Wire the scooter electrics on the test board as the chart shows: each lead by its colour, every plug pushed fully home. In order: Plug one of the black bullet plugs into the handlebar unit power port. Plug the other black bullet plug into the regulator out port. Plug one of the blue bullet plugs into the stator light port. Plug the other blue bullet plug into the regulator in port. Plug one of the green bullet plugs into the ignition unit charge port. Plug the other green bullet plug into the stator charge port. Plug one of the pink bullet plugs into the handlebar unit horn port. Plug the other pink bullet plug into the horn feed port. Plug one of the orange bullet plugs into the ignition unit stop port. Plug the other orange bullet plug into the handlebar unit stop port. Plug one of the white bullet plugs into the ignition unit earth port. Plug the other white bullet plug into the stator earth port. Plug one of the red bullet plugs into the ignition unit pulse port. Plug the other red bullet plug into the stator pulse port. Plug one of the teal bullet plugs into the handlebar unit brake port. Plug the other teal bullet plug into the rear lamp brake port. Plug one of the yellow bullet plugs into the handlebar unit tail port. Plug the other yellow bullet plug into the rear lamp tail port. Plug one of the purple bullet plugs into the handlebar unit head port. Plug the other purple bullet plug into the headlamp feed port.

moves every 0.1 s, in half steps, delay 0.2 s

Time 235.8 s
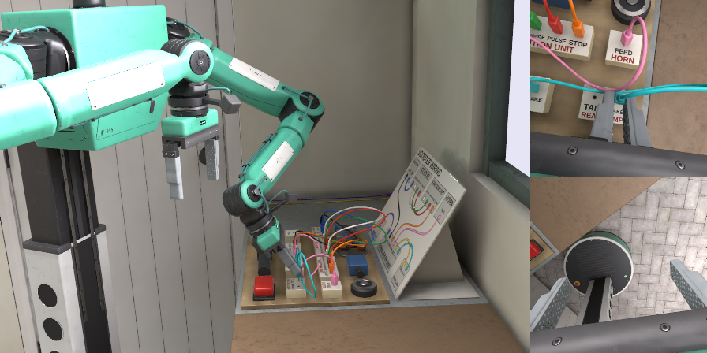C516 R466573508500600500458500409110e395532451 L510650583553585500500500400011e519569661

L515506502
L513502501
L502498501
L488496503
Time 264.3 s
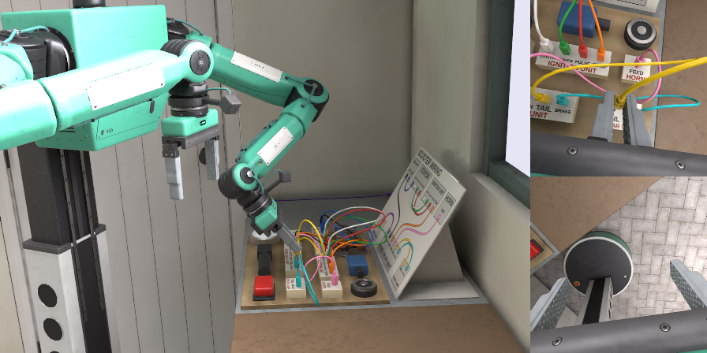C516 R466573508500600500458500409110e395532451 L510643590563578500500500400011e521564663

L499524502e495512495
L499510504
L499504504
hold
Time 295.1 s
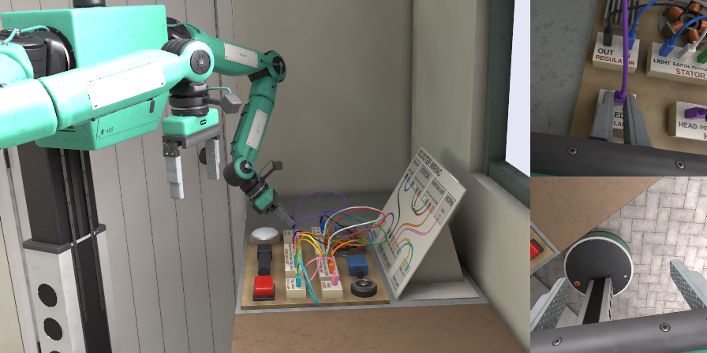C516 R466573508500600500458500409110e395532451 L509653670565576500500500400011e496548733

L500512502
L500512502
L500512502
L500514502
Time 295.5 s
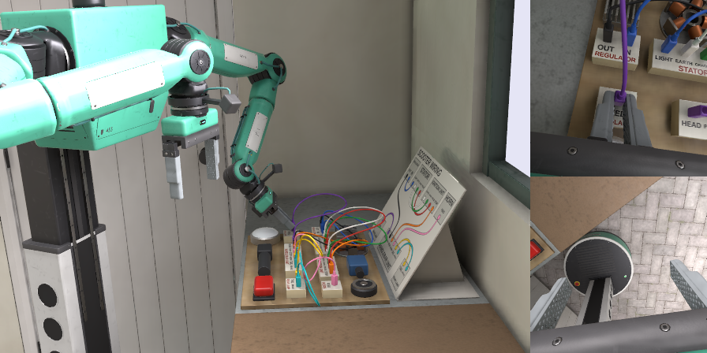C516 R466573508500600500458500409110e395532451 L509655670565576500500500400011e496549733

L500518502
L500518502
L500500502500500500500
hold
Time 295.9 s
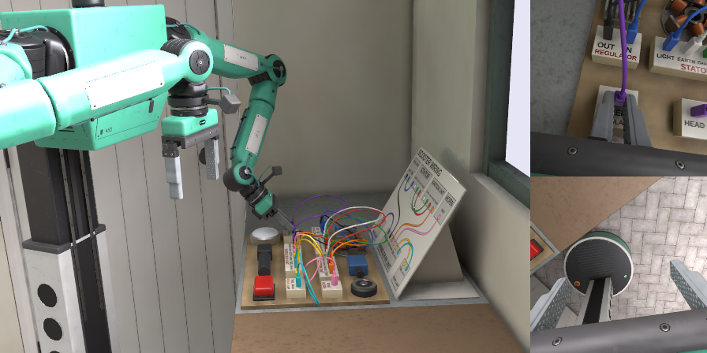C516 R466573508500600500458500409110e395532451 L509656670566575500500500400011e496550732

hold
L500500500500500500500
hold
hold
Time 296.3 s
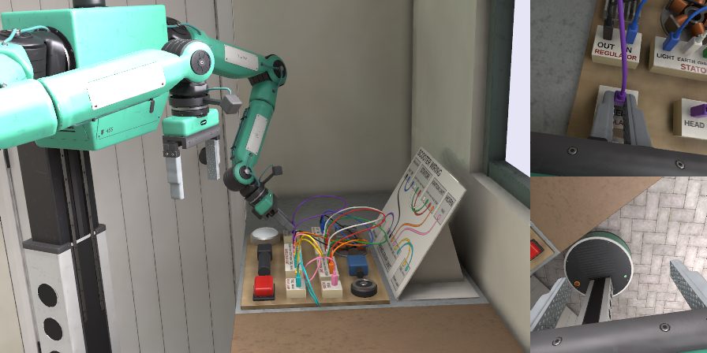C516 R466573508500600500458500409110e395532451 L509656670566576500500500400011e496550732

L500498502
L500496502
hold
hold
L498498500500500500500
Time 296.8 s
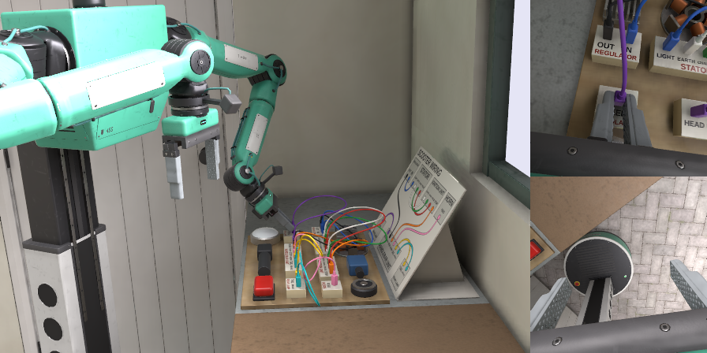C516 R466573508500600500458500409110e395532451 L509656670565576500499500400011e496549732

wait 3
L498498500500500498514
L498498500500500498507
hold
hold
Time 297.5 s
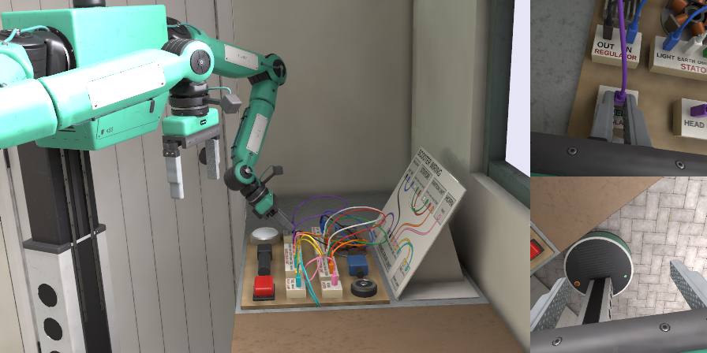C516 R466573508500600500458500409110e395532451 L509656670565576499499500400020e496549733

L496496501
L492488500
L486476501
L477462506
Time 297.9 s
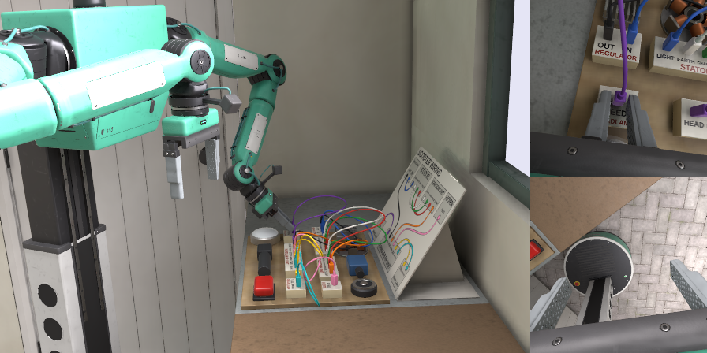C516 R466573508500600500458500409110e395532451 L509655670565576499499500400018e496549733

L473448515
L473432532
L480418550
L487408569
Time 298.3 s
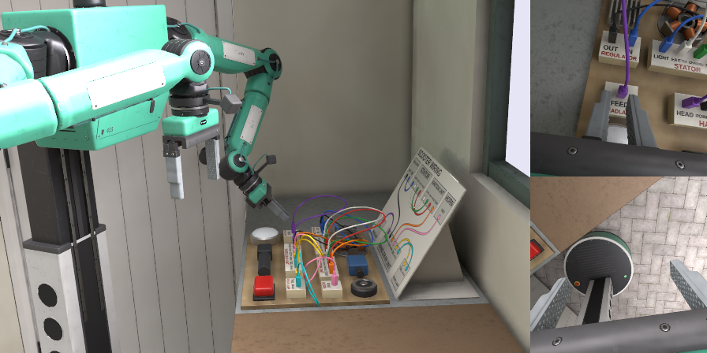C516 R466573508500600500458500409110e395532451 L505647672565576499499500400018e493545737

L493408578502500500540
L496416573502500500540
L499432560500500498540e395412543
L501452543500500498519e420438526
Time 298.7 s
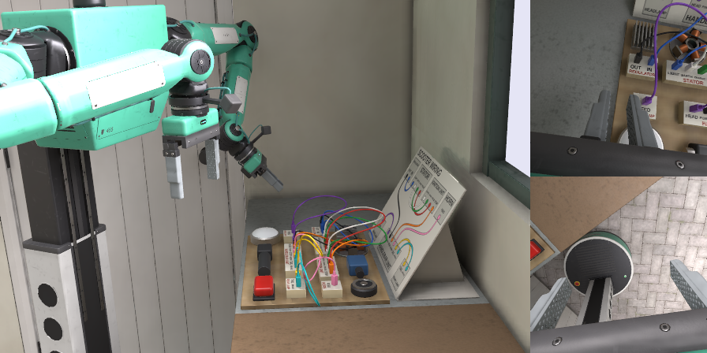C516 R466573508500600500458500409110e395532451 L502628687565576500500500400030e475524752

L498470525
L499486511
L499496502
hold
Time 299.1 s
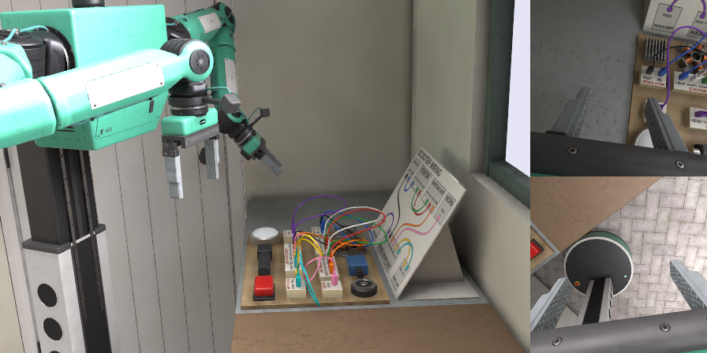C516 R466573508500600500458500409110e395532451 L502618695566576500499500400060e458510758

hold
hold
hold
hold
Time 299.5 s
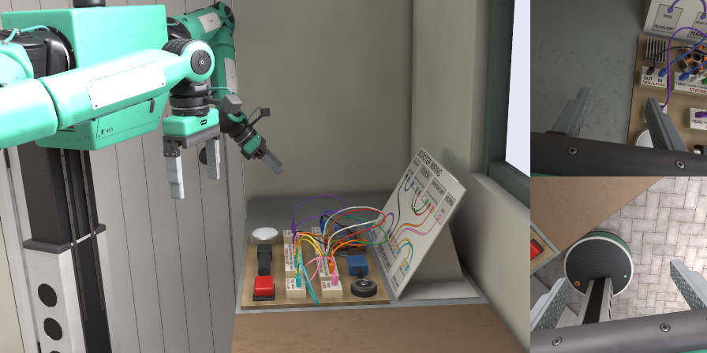C516 R466573508500600500458500409110e395532451 L503618695566575500500500400060e457509758

hold
hold
hold
L498498500
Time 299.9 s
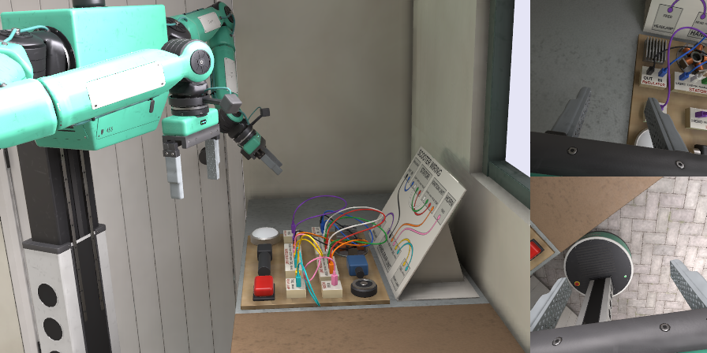C516 R466573508500600500458500409110e395532451 L503619695566576500500500400060e458509758

hold
hold
hold
hold
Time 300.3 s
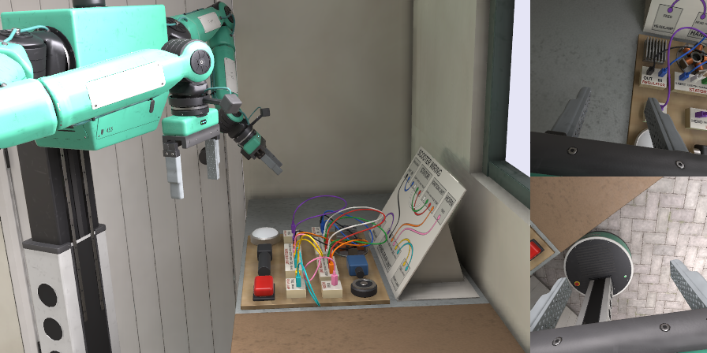C516 R466573508500600500458500409110e395532451 L503618695566575500500500400060e457509758

done
